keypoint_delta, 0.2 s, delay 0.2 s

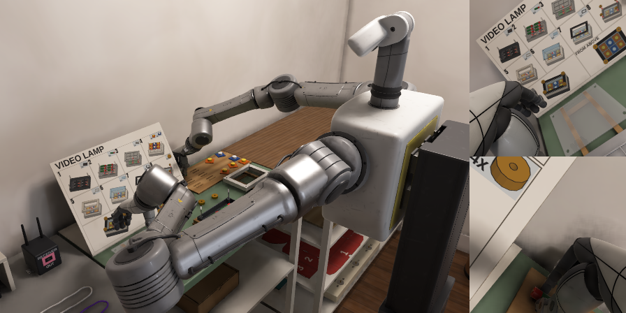R -208 805 1438, 0 100 0, -79 0 62, 1, tips 16 37 134, 18 61 136, 7 48 75, -11 43 66. L -253 706 931, 0 100 0, 78 0 -63, 104, tips 8 17 129, 25 -119 131, 6 -119 132, -11 -120 128. Base. Camera 830, 0 45 89, 100 -1 0

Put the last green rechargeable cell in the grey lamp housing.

R506449490496500497503500504t501517494i503483493m500500495r500501495 L500500500t500500500i500500499m500500500r500500500 B500500500
